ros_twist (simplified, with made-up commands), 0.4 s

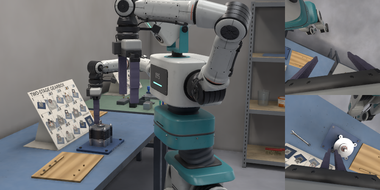R 324 -394 965, 0 0 -100, 25 97 0, 16. L 337 284 1225, 0 0 -100, 0 100 0, 128. Base. Camera 610 1371 1450, -27 -94 -20, -96 28 0

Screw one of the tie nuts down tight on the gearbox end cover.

right_twist: {linear: {x: 0.000, y: 0.000, z: 0.000}, angular: {x: -0.01, y: 0.00, z: 0.07}}
right_gripper: {position: 0.000}
left_twist: {linear: {x: 0.000, y: 0.000, z: 0.000}, angular: {x: 0.00, y: 0.00, z: 0.00}}
left_gripper: {position: 0.128}
cmd_vel: {linear: {x: 0.000, y: 0.000}, angular: {z: 0.000}}
